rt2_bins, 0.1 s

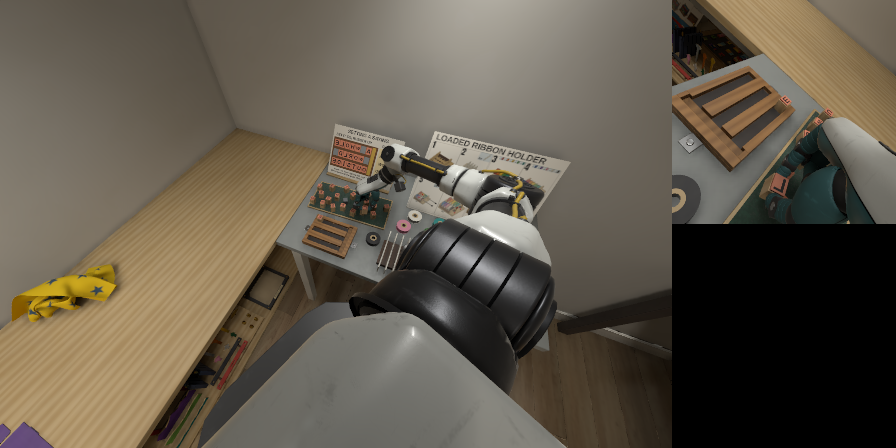R 340 -497 86, -10 10 -99, 77 64 -1, 6, tips 15 31 124, 16 61 125, 7 44 63, -10 42 56, -22 41 51. Base. Head -44 55. Camera 41 -57 737, 41 -39 -82, -70 -71 0

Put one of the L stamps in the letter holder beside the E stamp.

0 136 136 128 128 129 105 255 128 128 128 128 128 128 128 128 128 128 129 127 128 128 128 128 128 128 128 128
